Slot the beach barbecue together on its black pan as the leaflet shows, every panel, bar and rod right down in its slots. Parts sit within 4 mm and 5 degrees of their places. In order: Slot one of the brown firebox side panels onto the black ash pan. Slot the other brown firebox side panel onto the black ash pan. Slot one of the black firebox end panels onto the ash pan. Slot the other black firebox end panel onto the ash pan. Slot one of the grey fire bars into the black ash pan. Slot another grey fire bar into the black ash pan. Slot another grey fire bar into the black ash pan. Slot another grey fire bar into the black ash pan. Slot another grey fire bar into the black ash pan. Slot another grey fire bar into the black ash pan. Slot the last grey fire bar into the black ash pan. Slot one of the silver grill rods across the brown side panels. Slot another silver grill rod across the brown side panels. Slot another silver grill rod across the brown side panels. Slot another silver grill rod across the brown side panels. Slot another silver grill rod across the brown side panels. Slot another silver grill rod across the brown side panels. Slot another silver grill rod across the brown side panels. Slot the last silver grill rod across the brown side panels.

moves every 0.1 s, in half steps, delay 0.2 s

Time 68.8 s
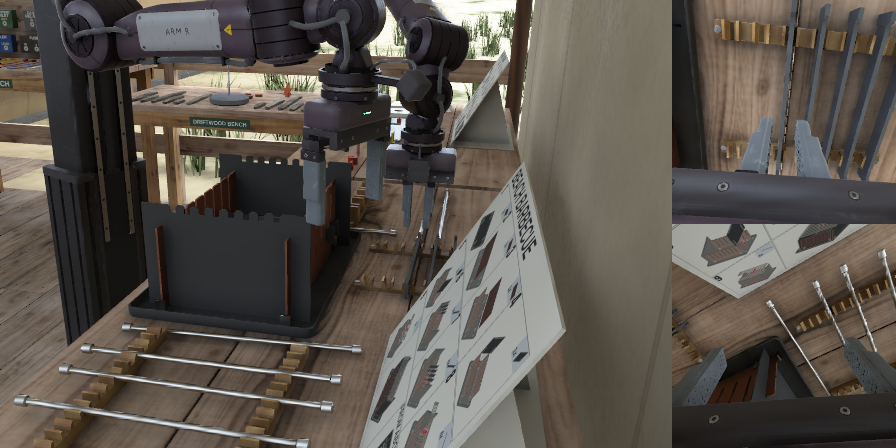C520 R504562432500600500442500418110e423515473 L534595505500600501598501480020e514486565

L497550500499500499479
L496528501
L497510503
hold
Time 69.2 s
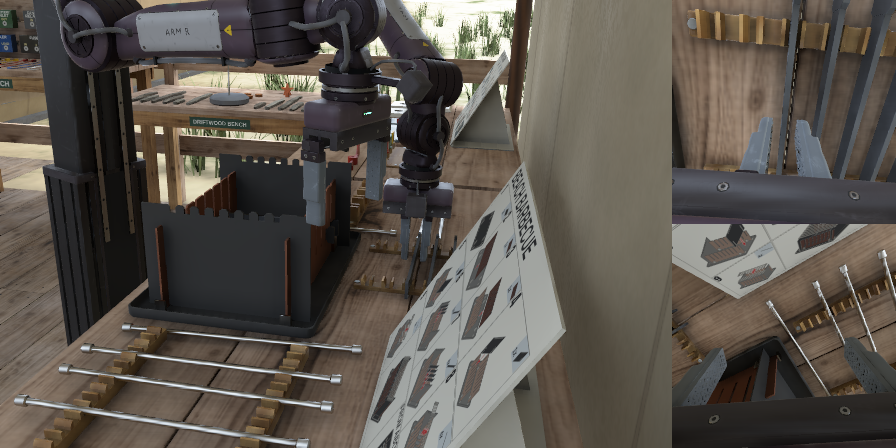C520 R504562432500600500442500418110e423515473 L534609504499600500598501480020e508494558

hold
hold
hold
hold
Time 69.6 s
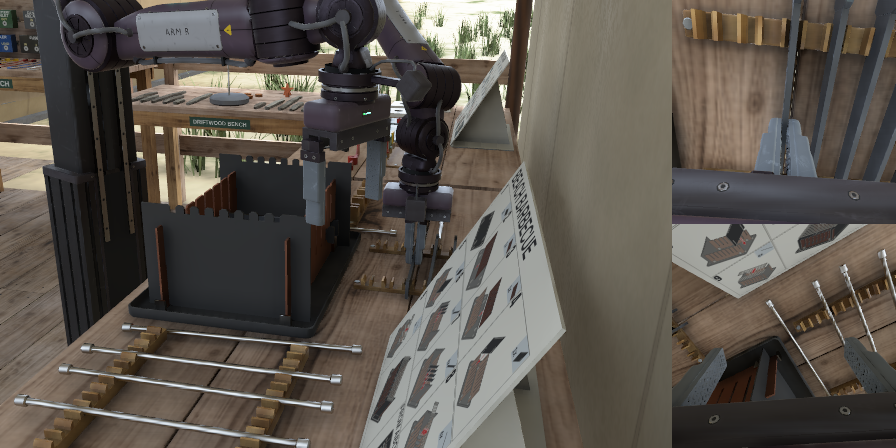C520 R504562432500600500442500418110e423515473 L534610504500600500598500480004e507494557

hold
hold
hold
L496496504
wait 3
L496474501
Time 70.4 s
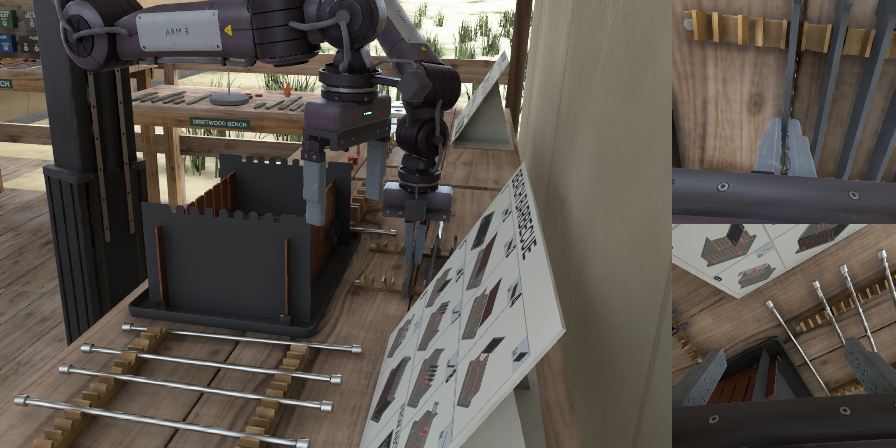C520 R504562432500600500442500418110e423515473 L534610505500600500598500480004e507494558

L496448501
L494426503500502500500
L490412504500506500500e535456527
L480402503500514500500
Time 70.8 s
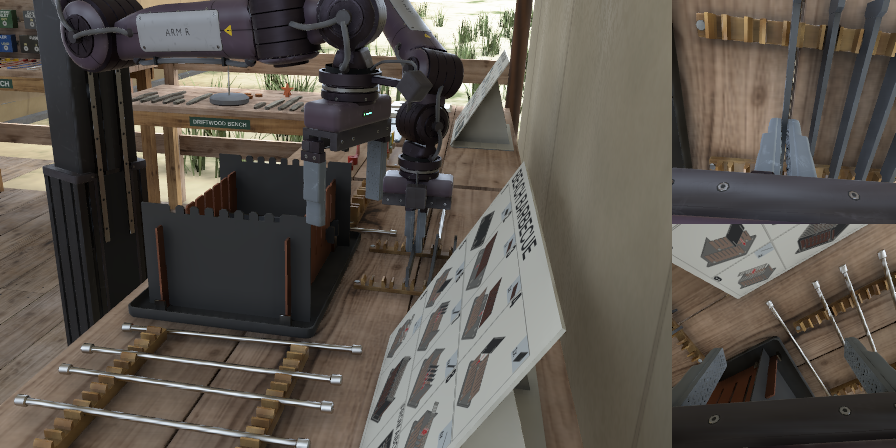C520 R504562432500600500442500418110e423515473 L534603505500600500598500480004e510492561

L465402504501522501500
L443414503501536501500
L425432505500550500500
L415456506500558500500
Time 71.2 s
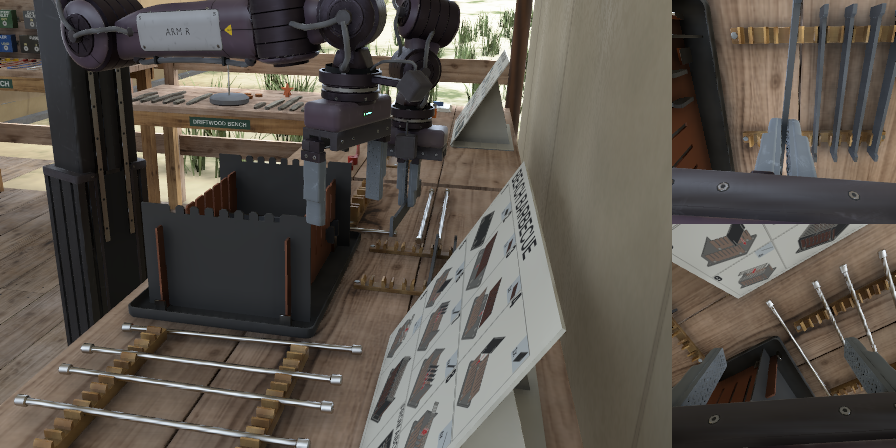C520 R504562432500600500442500418110e423515473 L528582505500600500594500467004e518482571

L415476506500560500500
L414490507500560500500
L415496506500560500500e499496484
L414498505501560501500e499496479
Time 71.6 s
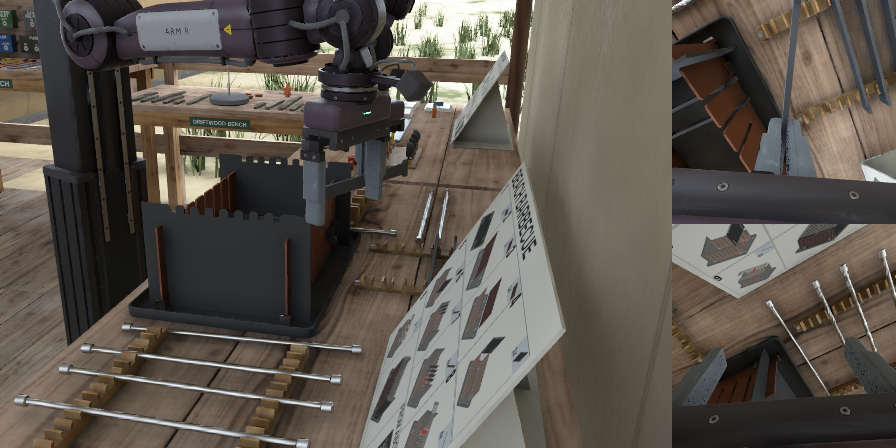C520 R504562432500600500442500418110e423515473 L510574506500600500571500429004e520477574

L414498505500560500500e497498475
L412498506499558501500
L414496507500558503500
L417498507500558500500
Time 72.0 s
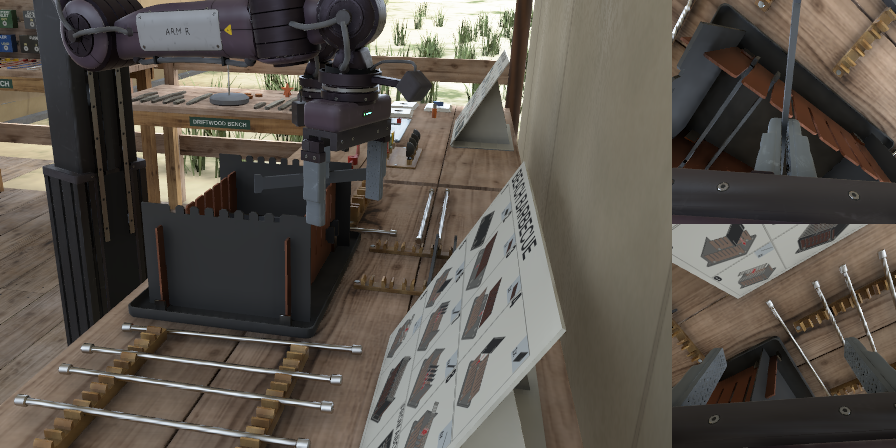C520 R504562432500600500442500418110e423515472 L492574507500600500531500405004e519477571

L422498507500554500500
L439498504500542500500
L456498504500528500500
L477498503500514500500
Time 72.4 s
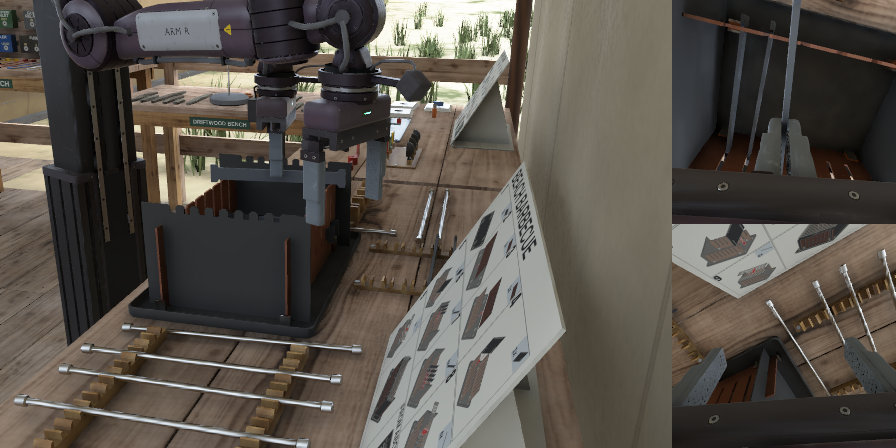C520 R504562432500600500442500418110e423515472 L474574509500600500489500401004e517478564

hold
hold
hold
hold
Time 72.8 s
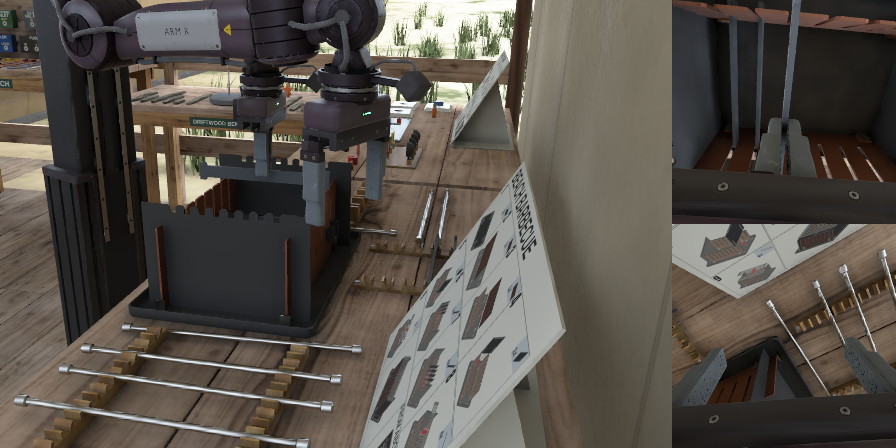C520 R504562432500600500442500418110e423515472 L470574509500600500480500402004e516479560

hold
L500500500
hold
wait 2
L497508503
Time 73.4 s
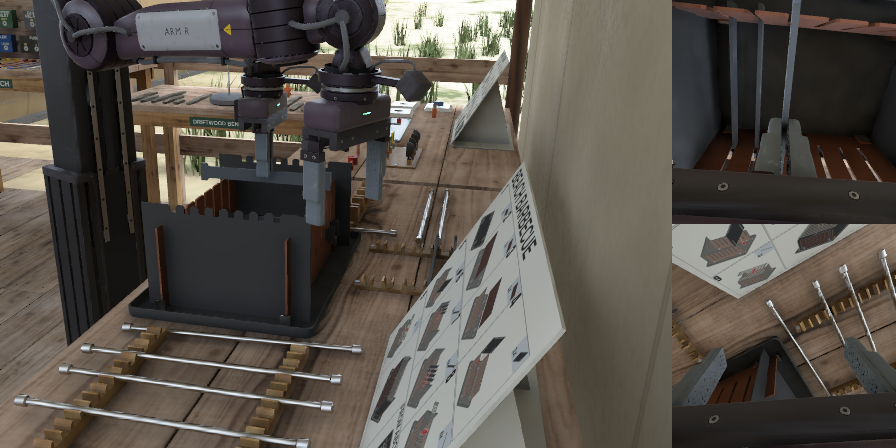C520 R504562432500600500442500418110e423515472 L471574509500600500480500402004e516479561

L499520504
L499524504499502499500
L499522501
L499528501
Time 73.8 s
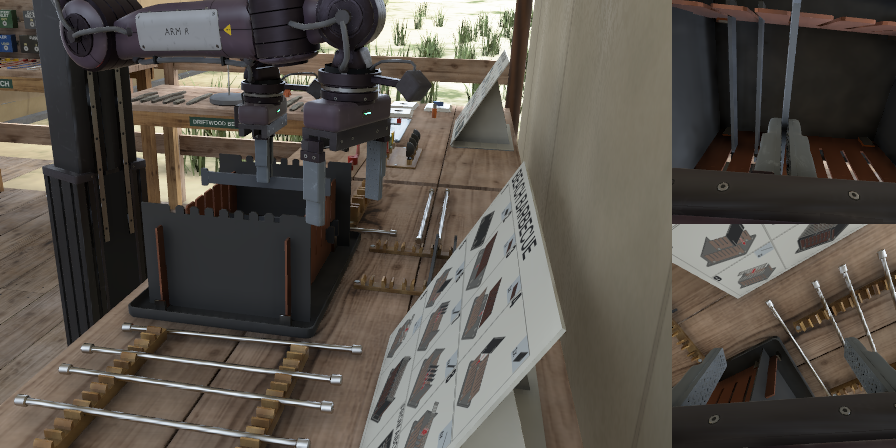C520 R504562432500600500442500418110e423515472 L471577509500600500480500402004e516480561

L499538501
L499546501
L497552503
L499554501
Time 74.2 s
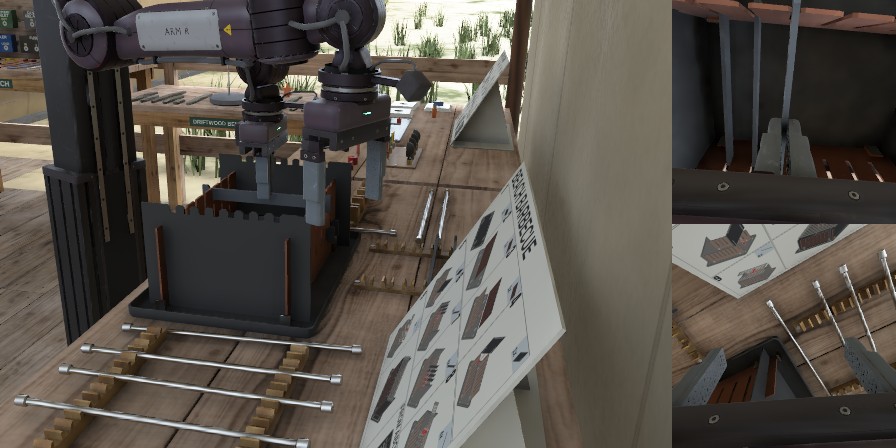C520 R504562432500600500442500418110e423515472 L471585509500600499479499402004e514484561

L499552501e486520492
L499544501e489516492
L497534500e489514494
L497518500e493508496
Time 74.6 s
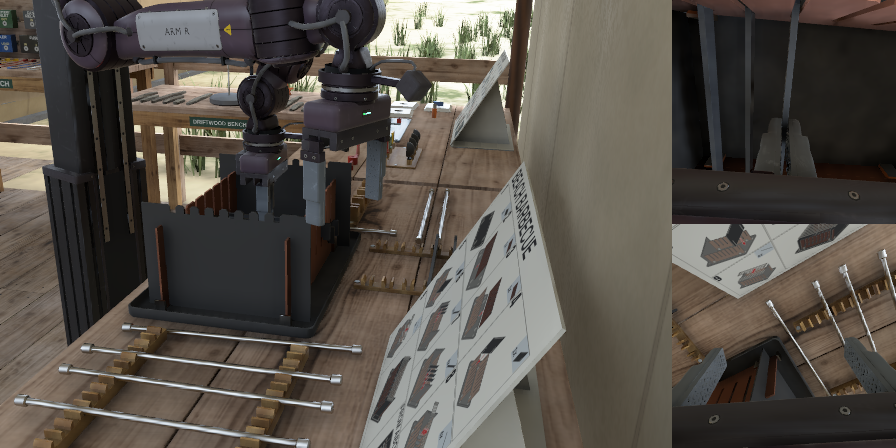C520 R504562432500600500442500418110e423515472 L471597509500600499479499402004e511489560

L499504501
hold
hold
L499500501500500500510
hold
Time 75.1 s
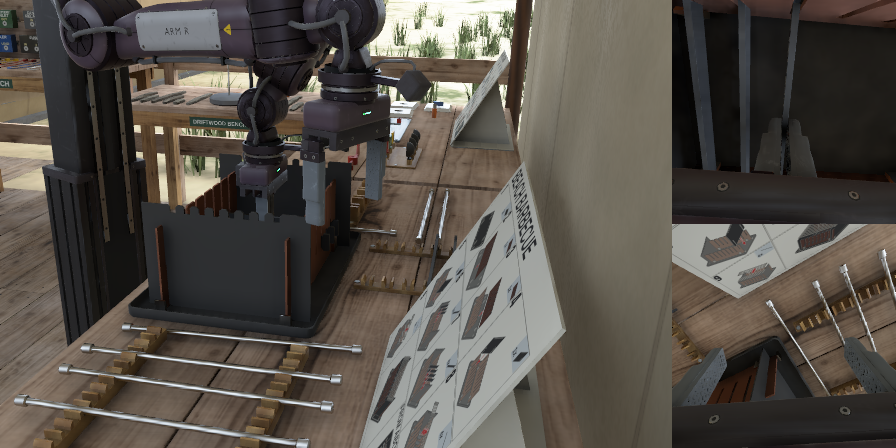C520 R504562432500600500442500418110e423515472 L471601509500600499479499402004e510491559

hold
hold
hold
hold
hold
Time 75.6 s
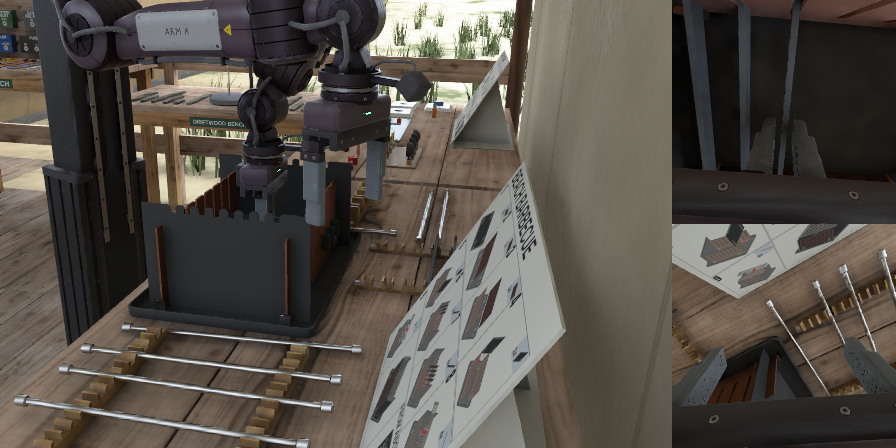C520 R504562432500600500442500418110e423515472 L471601509500600499479499402014e510491559

hold
R486502497494498492500 L499476501
R475506492487498482500 L500450503
R460508486480498472500 L499424501
R453508482476496465500 L500408500500502500505
R449508480476494462500 L517408500501512501500
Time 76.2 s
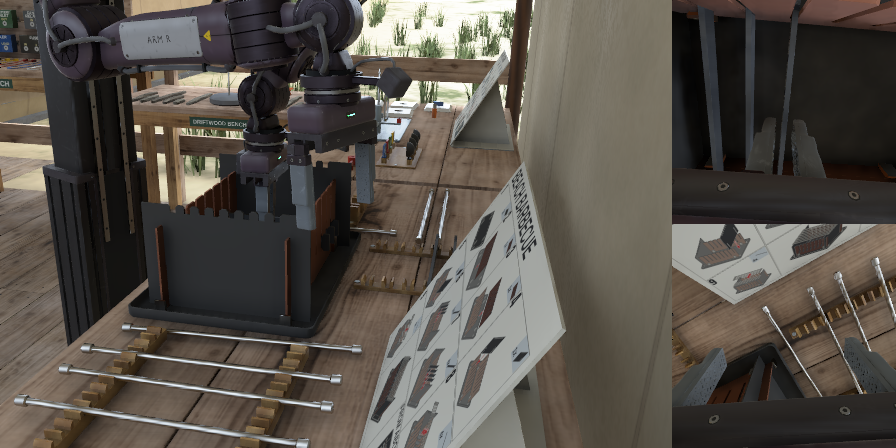C520 R500563431509599493443500418110e417519474 L471594509500600499479499402014e511489560

R453508482477496463500 L537420500503524500500
R465508487480496472500 L565452497501540499500e526444514
R479506493486496480500 L586484493500554500500
R490504496 L595504493500558500500
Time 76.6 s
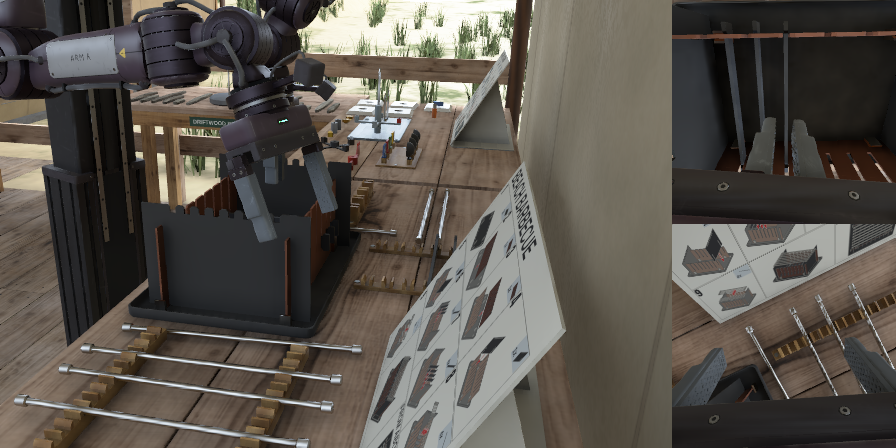C520 R490565426536590477446500416110e392527478 L477575509500600499466500406019e517479563

L596512494500560500500
L593518497500560500500
L593520494499560501500
L590520494500560500500
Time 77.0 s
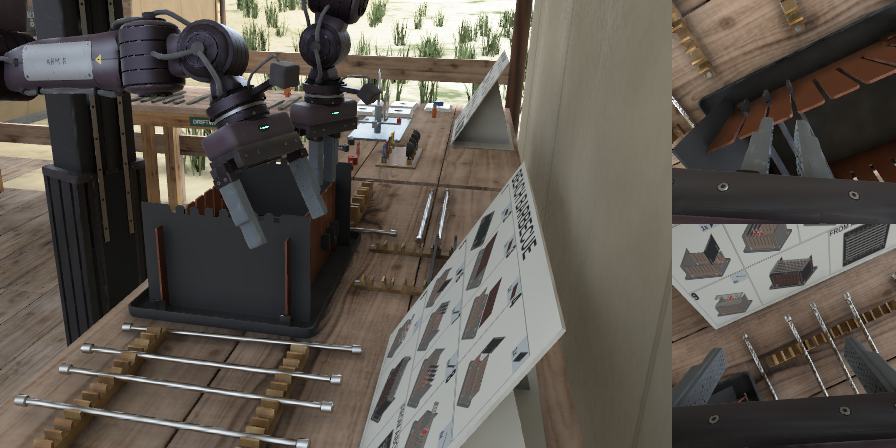C520 R488566425542587474447500415110e384528478 L498576507500600500429500430019e521470566

L592520495499562499500
L590522494499562499500
L593522494499560499500e491492466
R499498501 L589522493500558500500
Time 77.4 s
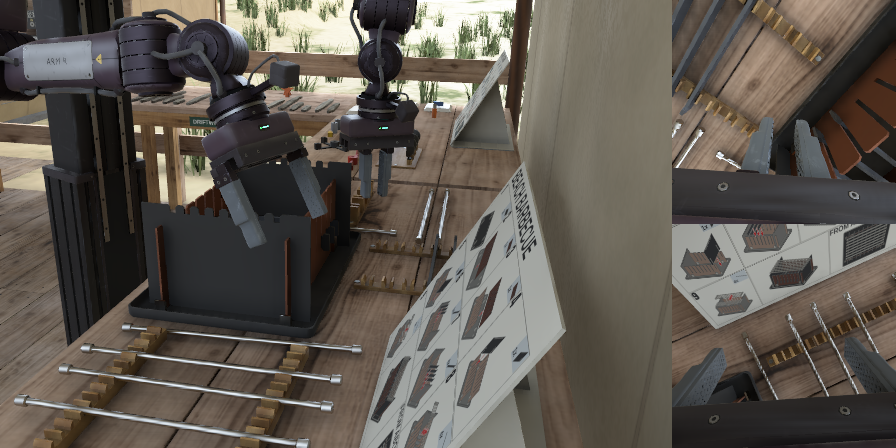C520 R488566426542587474447500415110e384528479 L519582506499600500405499469019e521467566

R499498501499500499500 L583522493500554500500
L562520497499542499500e486532475
L540516500499528499500e487536487
L518510504500514500500
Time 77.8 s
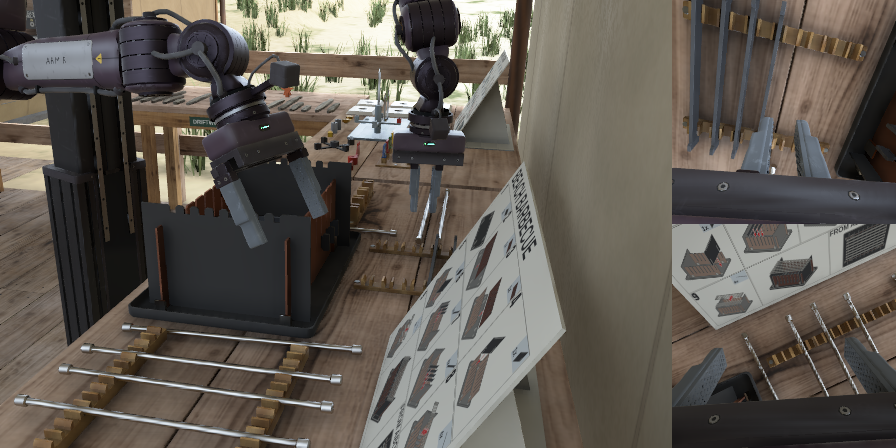C520 R488566426542587473447500415110e383527478 L538587504499600500401499511019e519467558

hold
hold
hold
L499498501
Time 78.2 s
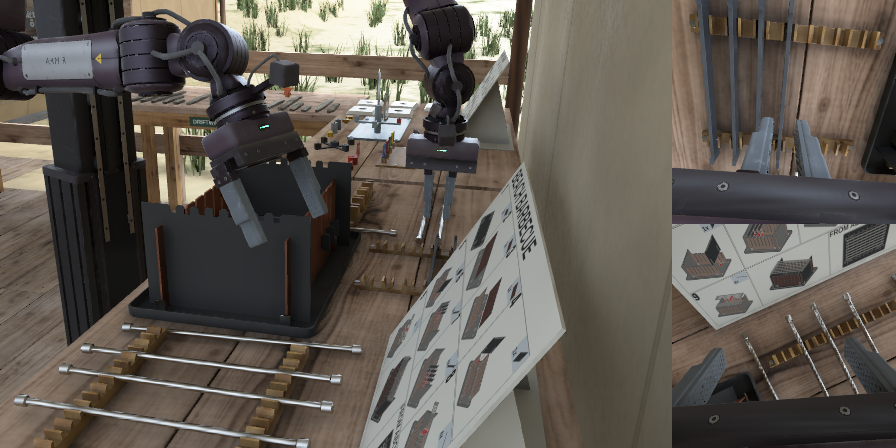C520 R488566426542587473447500415110e383527478 L542589504499600500402499520019e517471556

hold
hold
R496496501
hold
R497498503
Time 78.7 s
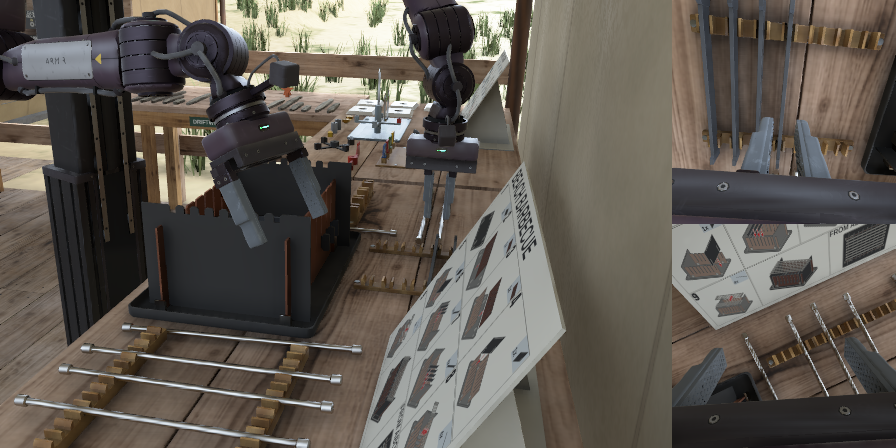C520 R488566426542587473447500415110e383527478 L542589504499600500402499520019e517471556

hold
hold
L499518501
L499542499499502499500
L496562499e466564475
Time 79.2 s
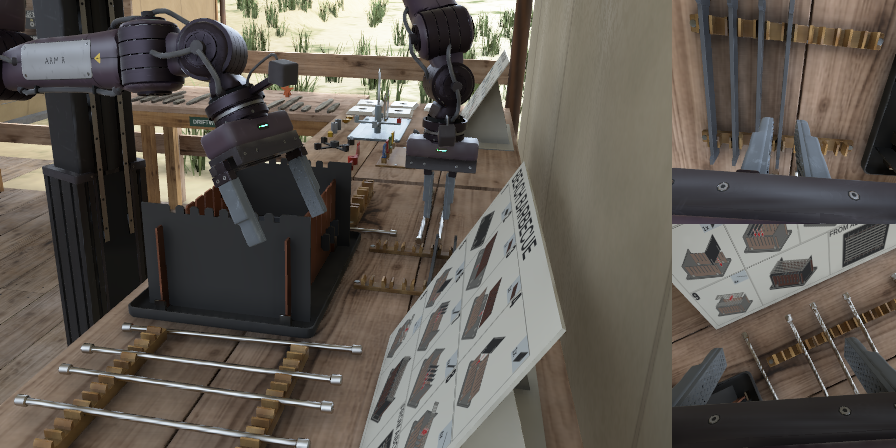C520 R488566426542587473447500415110e383527479 L542589504499600500402499520019e517471556

L496572499
L496570501501498499500
L497552500500500497480
L497526500
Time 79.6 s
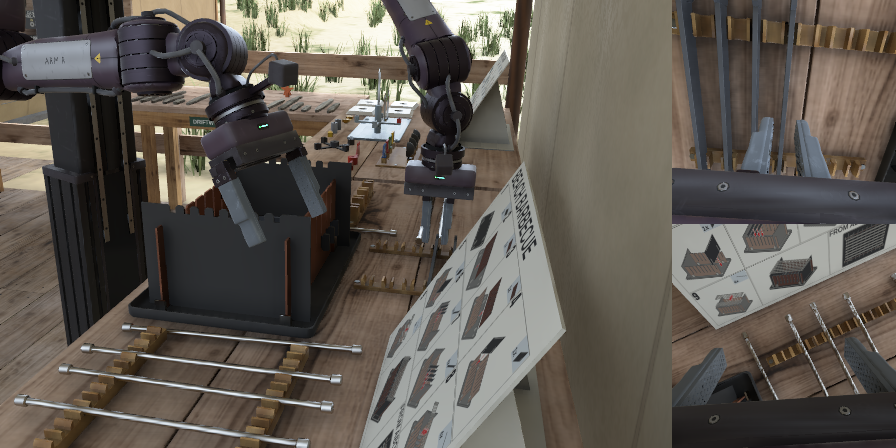C520 R488566426542587473447500415110e383527478 L542602503499600500402499521019e510483551

L499506501499500499500
hold
hold
hold
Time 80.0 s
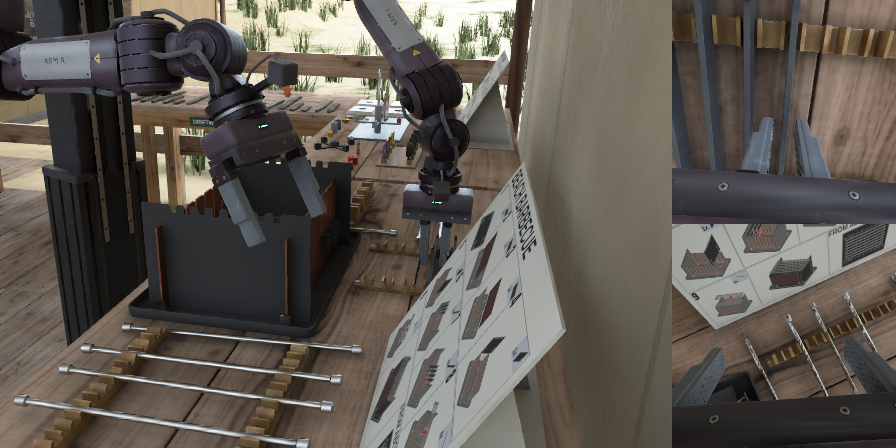C520 R488566426542587473447500415110e383527478 L542610502500600500402500521019e502491546

hold
hold
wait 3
L496494507
hold
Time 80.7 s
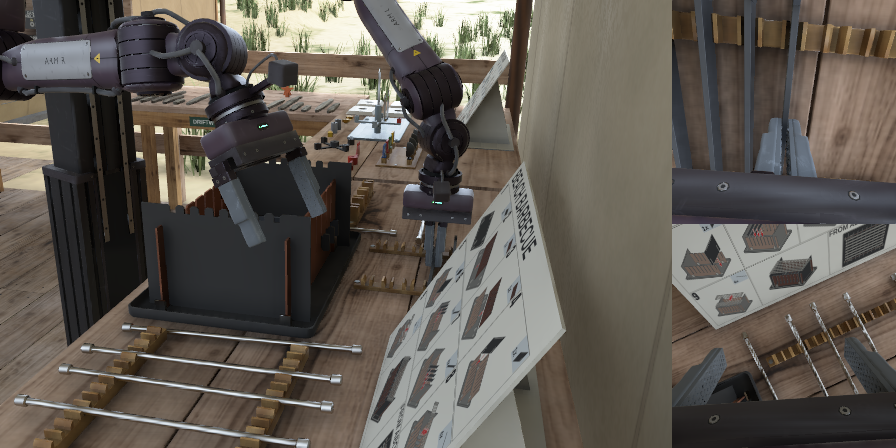C520 R488566426542587473447500415110e383527478 L542610503500600500402500521004e502491546

hold
hold
L496474504
L496450504
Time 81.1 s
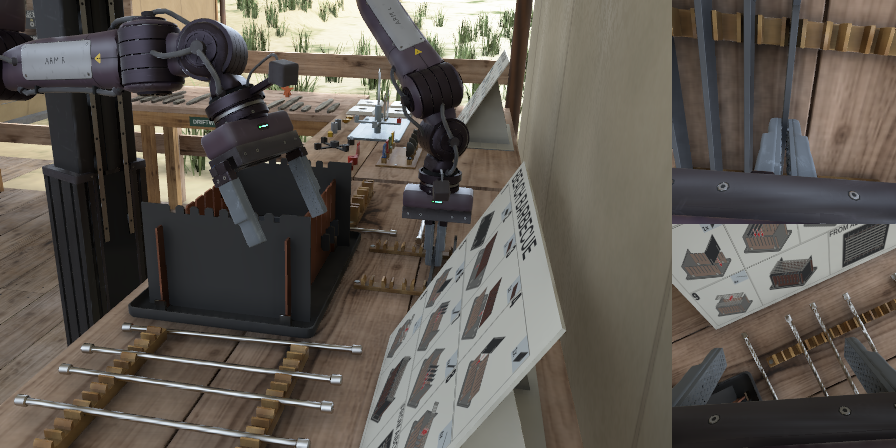C520 R488566426542587473447500415110e383527479 L542610503500600500402500521004e503490547

L496428504
L492414503500498500500
L487404501500492500500
L479400501501488501500
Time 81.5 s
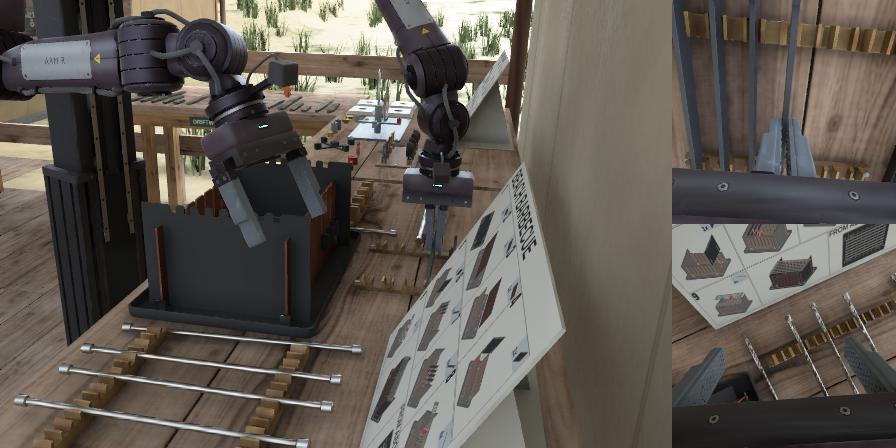C520 R488566426542587473447500415110e383527479 L542601503500600500402501521004e512482553

L466402500501482501500
L452408500500472500500
L434424499500460500500
L418442497500452503500
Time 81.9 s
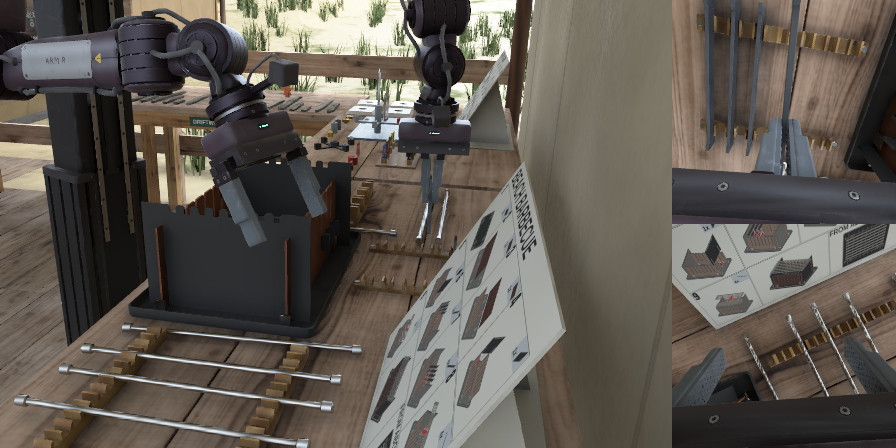C520 R488566426542587473447500415110e383527479 L538579503501600500401501512004e520468563

L408464499501446501500
L405484499500442500500
L402500496500442500500
L402508496501442501500
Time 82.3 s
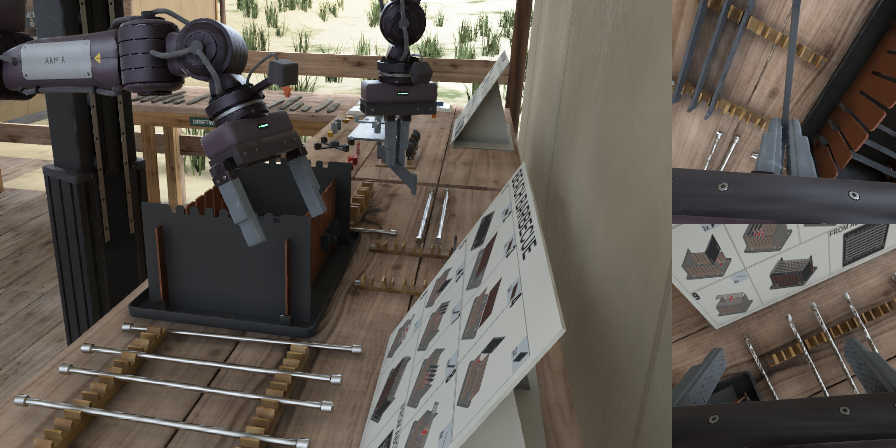C520 R488566426542587473447500415110e383527479 L521566503500600500403500476004e522464569

L402510499500442500500e489526475
L404512498500442500500
L402512499500442500500
L404512498500442500500e481520459
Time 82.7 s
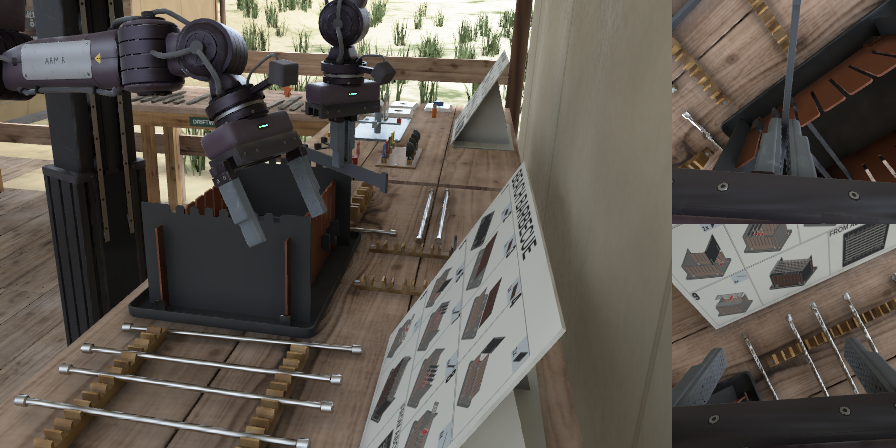C520 R488566426542587473447500415110e383527478 L500568502501600500423501436004e520470566

L408512499500444500500e479514453
L414512499501448501500e479510453
L432512500501460501500e480508460
L455510500500472500500e484512476
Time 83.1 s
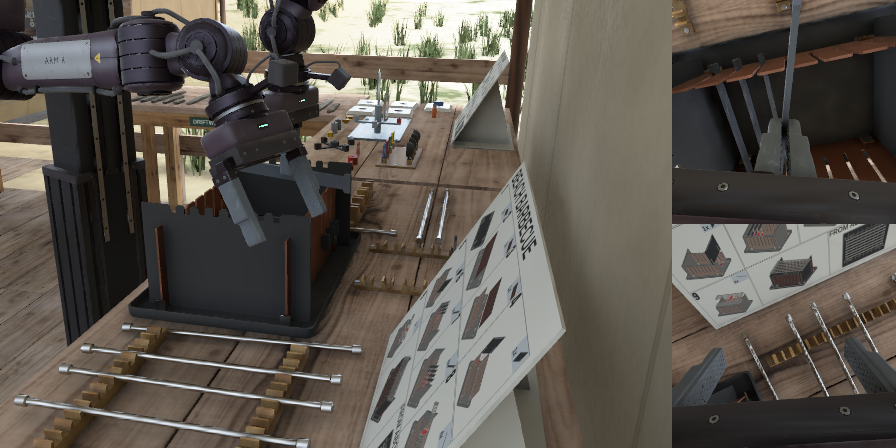C520 R488566426542587473447500415110e383527478 L479571501501600500457501410004e516475558

L479506501500484500500e491512492
L494500503e499504499
R500498503 Le501498501
hold
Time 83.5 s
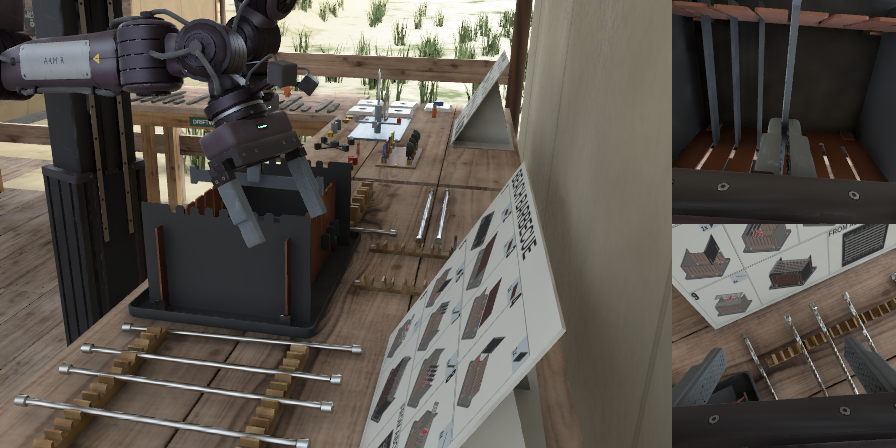C520 R487566425542587473447500415110e383527478 L468574500500600501479501402004e513478552

hold
hold
L499500501
L501502501
hold
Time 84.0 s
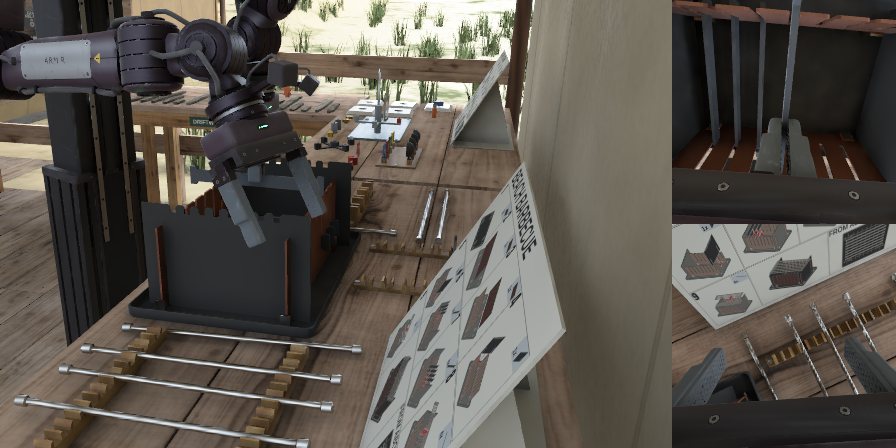C520 R488566426542587473447500415110e383527478 L468574500500600501479501402004e513478552

hold
hold
L500508503497500500500
L503520503496498499500
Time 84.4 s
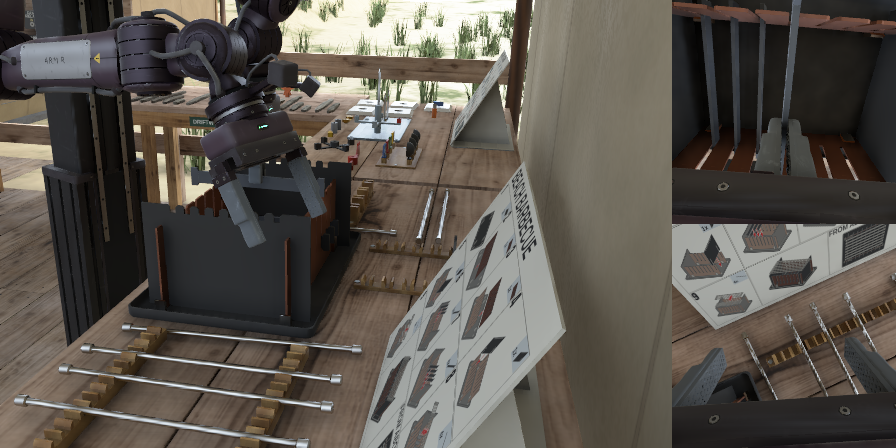C520 R488566426542587473447500415110e383527478 L469574500500600501479501402004e513478552

L501522504496498499500
L500522503
L499530501
L497536500
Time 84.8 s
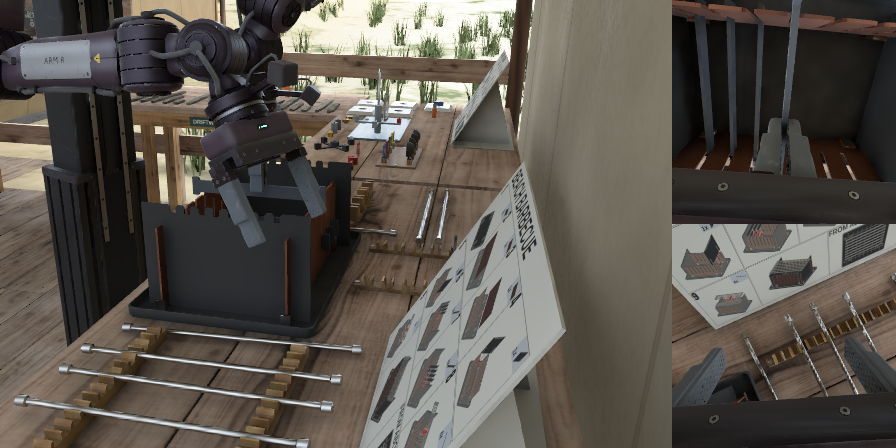C520 R488566426542587473447500415110e383527478 L469578500501600499480499402004e513480553

L499544501
L499552501
L497556503
L499552501
